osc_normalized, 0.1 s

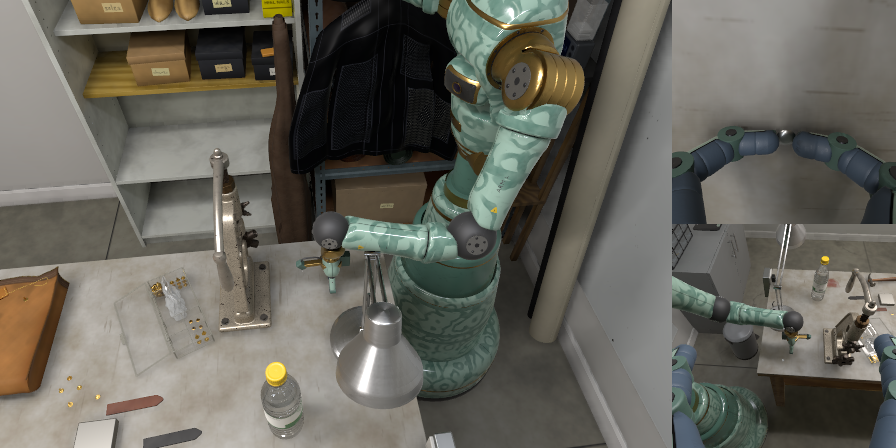R 358 -89 562, 0 87 -50, 100 2 5, 83, tips 0 -50 96, 0 49 97. L 386 207 -3, 0 0 -100, -9 -100 0, 5, tips 0 9 84, 0 -7 84. Camera 489 750 832, -13 -64 -76, -98 20 1

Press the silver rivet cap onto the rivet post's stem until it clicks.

[0.000, 0.000, 0.000, 0.000, 0.000, 0.000, -1.00, 0.000, 0.000, 0.000, 0.000, 0.000, 0.000, 0.000, -0.002, 0.024, 0.000, 0.000, 0.000, 0.96, 0.000, 0.000, 0.000, 0.000, 0.000, 0.000]
